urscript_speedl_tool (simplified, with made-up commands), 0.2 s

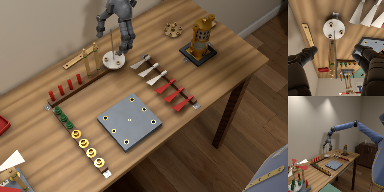R -121 973 881, -25 90 -35, 71 -7 -70, 105, tips 0 -65 177, 15 63 178, -15 63 178. Base. Camera 1972, 0 84 55, 100 0 0

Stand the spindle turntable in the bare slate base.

speedl(in_tool([0.081, -0.012, 0.150, -0.66, -0.24, -1.13]), a=5)
rq_move(77)
set_thumb([0.000, 0.000, 0.000])
set_index([0.000, 0.000, 0.000])
set_middle([0.000, 0.000, 0.000])
set_base([0.000, 0.000, 0.00])
